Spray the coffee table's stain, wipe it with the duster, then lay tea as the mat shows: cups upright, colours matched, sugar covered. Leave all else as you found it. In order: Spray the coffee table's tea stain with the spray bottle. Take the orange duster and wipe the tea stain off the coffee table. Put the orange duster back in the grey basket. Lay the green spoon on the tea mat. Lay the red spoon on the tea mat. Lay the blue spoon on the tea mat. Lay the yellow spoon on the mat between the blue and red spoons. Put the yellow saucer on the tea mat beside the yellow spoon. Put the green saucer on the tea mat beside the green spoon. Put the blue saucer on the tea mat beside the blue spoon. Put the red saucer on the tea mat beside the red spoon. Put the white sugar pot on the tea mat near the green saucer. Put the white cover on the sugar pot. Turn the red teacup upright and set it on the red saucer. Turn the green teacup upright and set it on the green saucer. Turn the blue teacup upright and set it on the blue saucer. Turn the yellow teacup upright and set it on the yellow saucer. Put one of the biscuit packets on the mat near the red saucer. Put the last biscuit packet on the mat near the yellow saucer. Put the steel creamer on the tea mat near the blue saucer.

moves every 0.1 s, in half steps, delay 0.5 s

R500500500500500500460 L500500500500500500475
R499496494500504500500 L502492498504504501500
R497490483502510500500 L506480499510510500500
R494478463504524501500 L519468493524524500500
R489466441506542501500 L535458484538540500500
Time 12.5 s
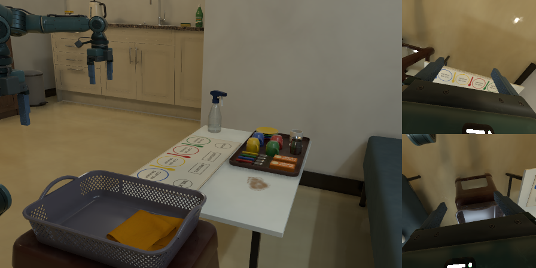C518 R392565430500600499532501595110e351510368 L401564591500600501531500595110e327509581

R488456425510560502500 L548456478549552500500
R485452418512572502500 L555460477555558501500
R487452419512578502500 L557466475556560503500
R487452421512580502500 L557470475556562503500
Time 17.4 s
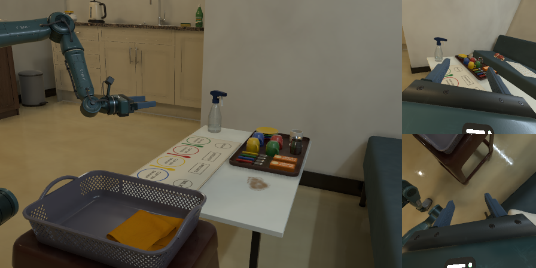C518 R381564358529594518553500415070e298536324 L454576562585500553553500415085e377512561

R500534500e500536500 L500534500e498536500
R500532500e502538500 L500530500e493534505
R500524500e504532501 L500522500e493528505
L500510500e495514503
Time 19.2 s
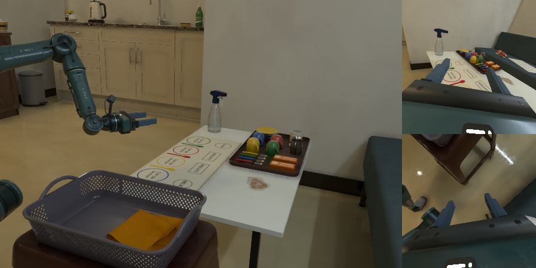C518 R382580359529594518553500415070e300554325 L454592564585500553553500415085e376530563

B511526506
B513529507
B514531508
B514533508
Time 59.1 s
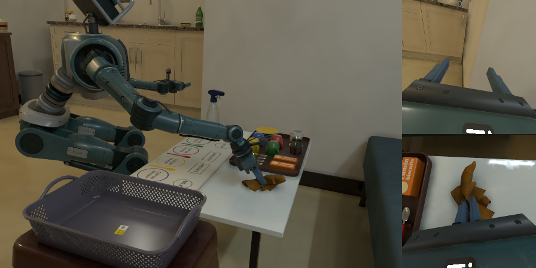C518 R561636523558581498495501400006e461573507 L476590764546500589589505454088e378584733

R398518529
R415518523
R440518515
R464518509
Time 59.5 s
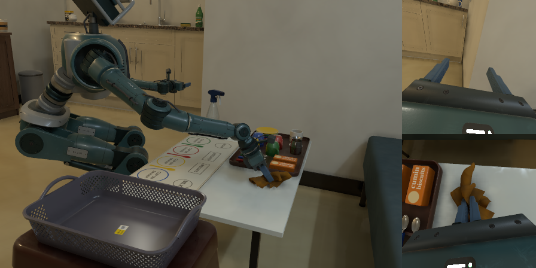C518 R568636529559581497495500400006e465574512 L476590764546500589589505454088e378584733

hold
hold
hold
R493504499
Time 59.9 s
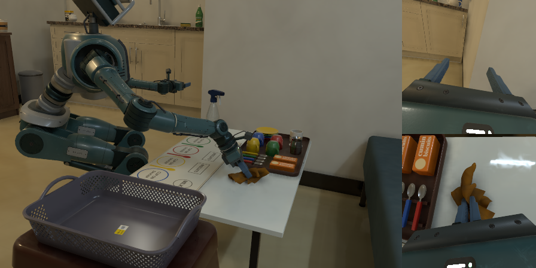C518 R550636537559580497495500400006e455572501 L476590764546500589589505454088e378584733

R491484498
R492448494498502506500
R494412485495502506500
R487394468495504509500
R478392448494504510500
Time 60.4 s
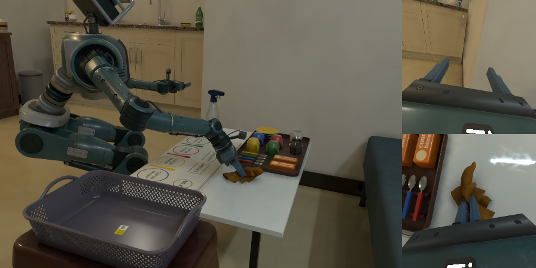C518 R545636538559581498495500400006e453572499 L476590764546500589589505454088e378584733

R470392430494506510500
R466400422492506509500
R461408413492506509500
R458416410492506509500
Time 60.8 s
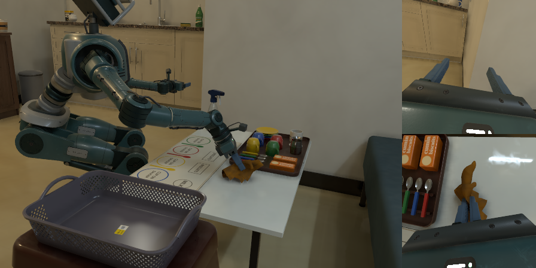C518 R543629537556582496494499400006e452567496 L476590764546500589589505454088e378584733

R456418403491508508500
R454424402489508507500
R451428399489510507500
R448432397489510507500
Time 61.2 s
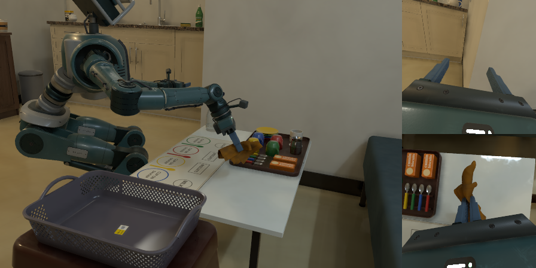C518 R537604523550586489491493401006e446556489 L476590764546500589589505454088e378584733

R448438394489510507500
R448444391489510504500
R446452390490510502500
R442454386489512501500e438476493
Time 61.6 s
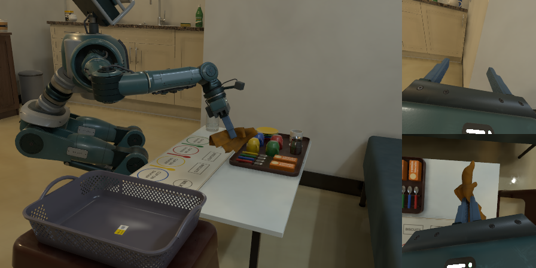C518 R527587503544588482486487402006e435546483 L476590764546500589589505454088e378584733

R442460386489512501500e443478497
R439468386490512499500e443476499
R437478385493512496500e441474502
R439486386495510493500e445482504
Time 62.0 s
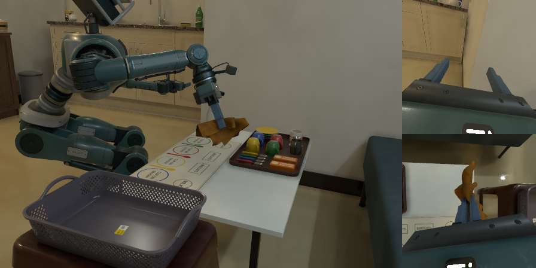C518 R517575484539588474481480404006e423538479 L476590764546500589589505454088e378584733

R437498385498510493500e449490505
R436512389501508493500
R437530395505506488500
R440546400509504486500
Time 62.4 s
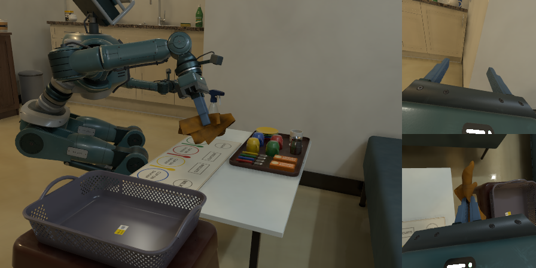C518 R503565457536586463472472408006e410532479 L476590764546500589589505454088e378584733

R447568414514504486500
R454586430518502484500e488542498
R464602452520500483500e495548496
R476608472520498485500e507548495
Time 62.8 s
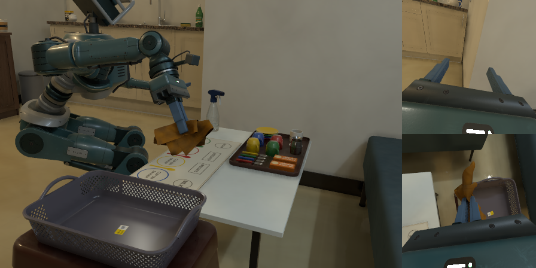C518 R491564436537584460466472410006e400530480 L476590764546500589589505454088e378584733

R487602487513498490500e513544497 Le500500500
R495592496508500494500
R500574500504500498500
R500556500
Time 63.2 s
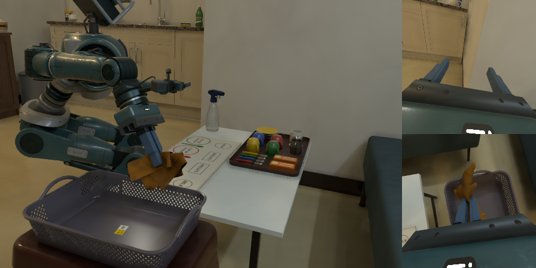C518 R479576416544583466461484409006e395535480 L476590764546500589589505454088e378584733

R498540499
R499526502
R500512500
R500504500
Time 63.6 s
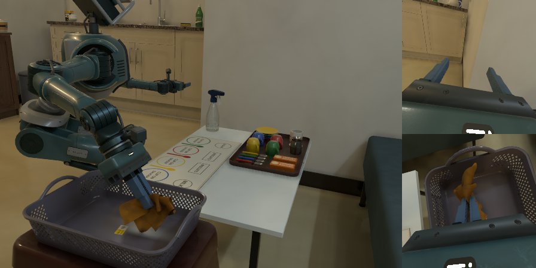C518 R475598411553582477461499408006e396544479 L476590764546500589589505454088e378584733

hold
hold
hold
hold
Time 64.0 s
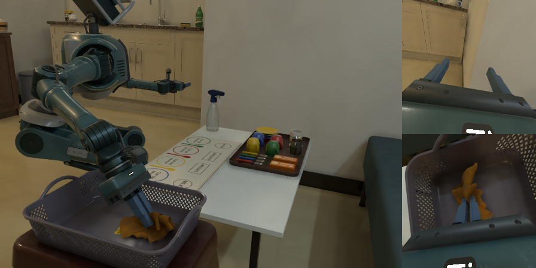C518 R475610411553582478461500408006e399547479 L476590764546500589589505454088e378584733

hold
R500500500500500500540
R500500500500500500540
R500500500500500500540
R500500500500500500540
R500500500500500500532
hold
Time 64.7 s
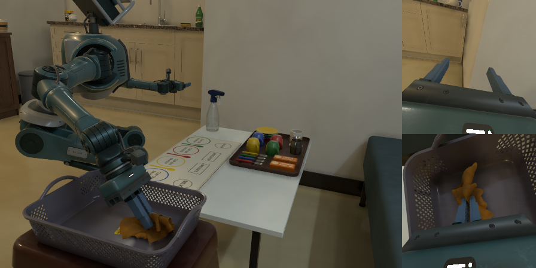C518 R475610411553582478461500408006e399547479 L476590764546500589589505454088e378584733

hold
hold
hold
hold
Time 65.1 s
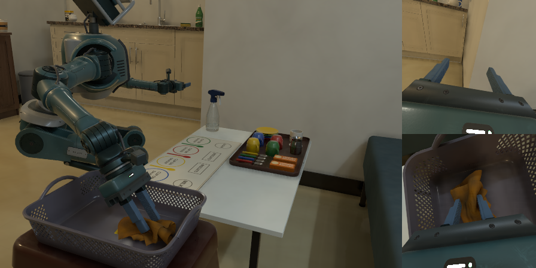C518 R475610411553582478461500408037e399547479 L476590764546500589589505454088e378584733

R502486501
R502468501
R502440504
R504418511e482476500
R516408540502500501500e475470505
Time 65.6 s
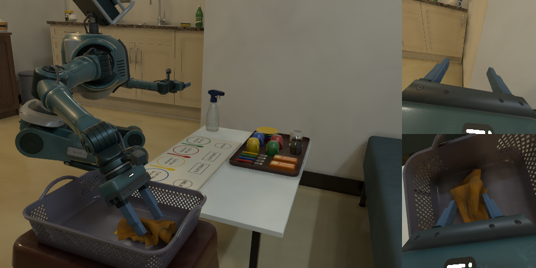C518 R475610411553582478461500408060e399547479 L476590764546500589589505454088e378584733

R530416567503500503463
R542438593
R549462606500500503500
R551480613500500503500
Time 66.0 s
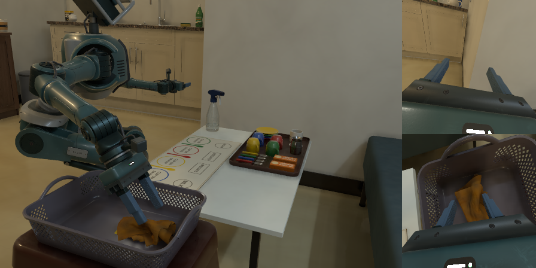C518 R475603411553582478461500408060e397544479 L476590764546500589589505454088e378584733

R553492617503500503500e507484501
R552502619503500503500e518496497
R553508617503500503500
R553512617503500503500
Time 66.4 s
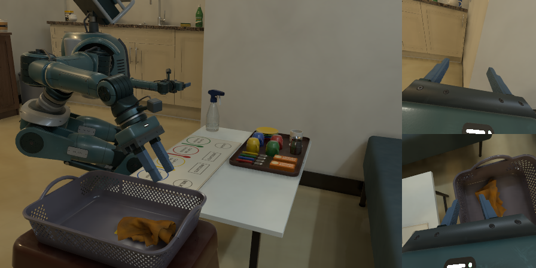C518 R482585427552583478461500408042e392537480 L476590764546500589589505454088e378583733

R552518619502500504500
R552520616502500504500
R553522615503500503500
R552524616505500504500
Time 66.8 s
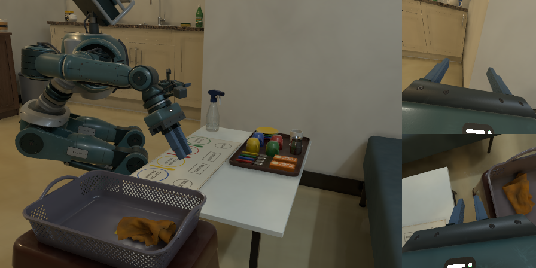C518 R493583452550584479461499408023e393533480 L476590764546500589589505454088e378584733

R550526615
R551528613502500504500
R551530613502500504500
R550532615502500504500
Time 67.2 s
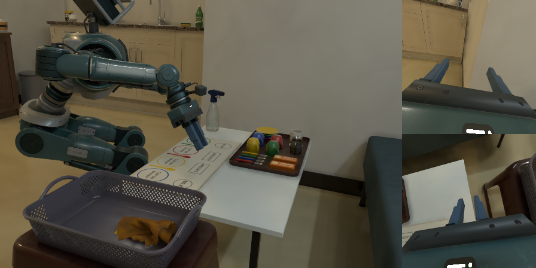C518 R504587476547586479461499408023e403533479 L476590764546500589589505454088e378583733

R550534615502500504500
R551534613502500504500
R551536613e599542554
R550538612503500503500e593532560
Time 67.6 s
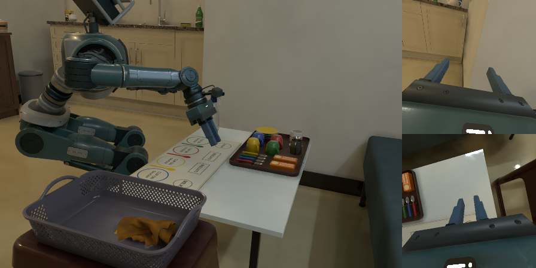C518 R514592497545587481461500408023e421538479 L476590764546500589589505454088e378583733

R551538610502500504500e590534570
R551538610e585534579
R550542612500498503500e576538587
R548544611503498503500e568532590
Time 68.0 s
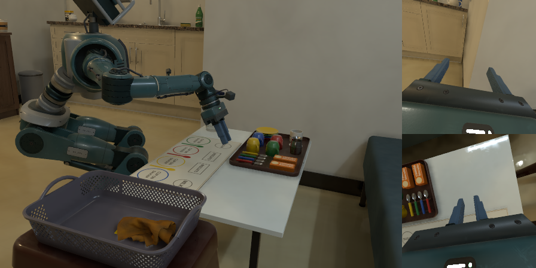C518 R525599522543589482461500408023e443549486 L476590764546500589589505454088e378583733

R548546611
R549544606502500501500
R548550605
R542548593502500501500
